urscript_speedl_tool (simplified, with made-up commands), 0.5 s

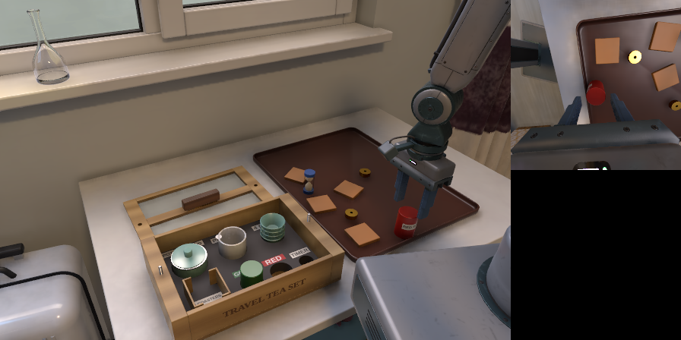R 309 509 646, 0 100 0, -45 0 89, 54. Base. Camera 594, -1 55 84, 100 1 0

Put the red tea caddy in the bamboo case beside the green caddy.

speedl(in_tool([0.000, 0.001, 0.035, 0.00, 0.00, 0.00]), a=5)
rq_move(130)
set_base([0.000, 0.000, 0.000])
